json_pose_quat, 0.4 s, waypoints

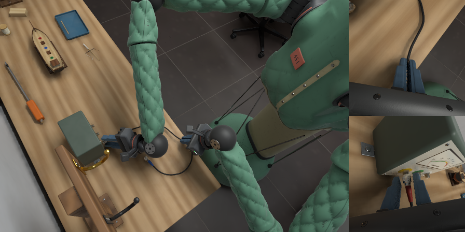R 838 6 39, 80 -41 -44, 19 -52 83, 23. L 545 67 38, 39 -36 -85, -68 -73 0, 4. Camera 764 327 897, -22 -39 -90, -96 26 12
{"right": {"position": [0.838, 0.006, 0.039], "rotation": [0.390, 0.796, 0.296, 0.357], "gripper": 0.023}, "left": {"position": [0.545, 0.067, 0.038], "rotation": [0.100, 0.895, -0.351, 0.256], "gripper": 0.004}}

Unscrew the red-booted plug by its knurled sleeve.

{"right": {"position": [0.840, 0.002, 0.039], "rotation": [0.059, 0.920, 0.206, 0.329]}, "left": {"position": [0.546, 0.066, 0.037], "rotation": [0.101, 0.895, -0.350, 0.256], "gripper": 0.000}}
